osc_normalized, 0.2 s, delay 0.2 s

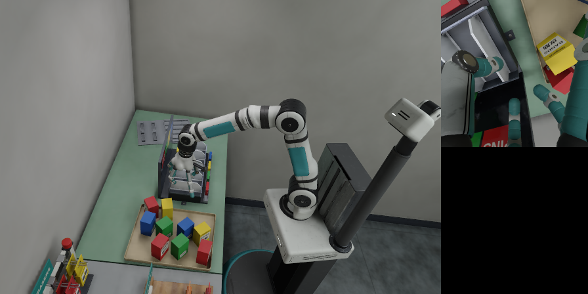R 534 -202 177, 7 -2 -100, 100 1 7, 58, tips 0 -37 147, 113 -37 129, 22 30 147, -22 30 147, -113 -37 129. Base. Camera 654 774 1228, -21 -73 -65, -98 16 13

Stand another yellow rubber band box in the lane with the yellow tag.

[0.155, 0.174, -0.103, 0.007, 0.033, 0.035, 0.27, 0.000, 0.000, 0.000, 0.000, 0.000, 0.000, 0.000, 0.000, 0.000, 0.000, 0.000, 0.000, 0.000, 0.000, 0.000, 0.000, 0.000, 0.000]
